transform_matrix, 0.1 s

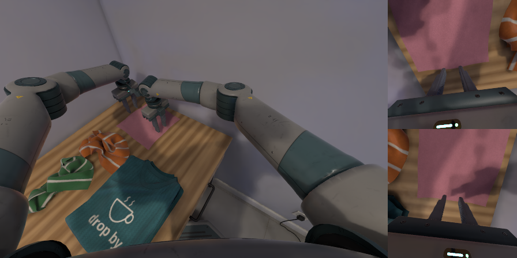R 648 148 843, 0 1 -100, 78 -63 0, 39. L 799 329 844, 9 10 -99, -77 63 0, 41. Base. Head -3 52. Camera 133 -1 1480, 61 -3 -79, -5 -100 0
right matrix: 0.630 0.777 0.002 0.648 0.777 -0.630 0.005 0.148 0.005 -0.001 -1.000 0.843; gripper: 0.039
left matrix: -0.628 -0.773 0.089 0.799 -0.766 0.634 0.104 0.329 -0.137 -0.003 -0.991 0.844; gripper: 0.041
base: 0.000 0.000 0.000
head: -0.050 0.906

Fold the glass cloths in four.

right matrix: 0.637 0.771 0.001 0.649 0.771 -0.637 0.005 0.146 0.004 -0.002 -1.000 0.829
left matrix: -0.628 -0.773 0.090 0.798 -0.766 0.634 0.104 0.327 -0.137 -0.003 -0.991 0.831
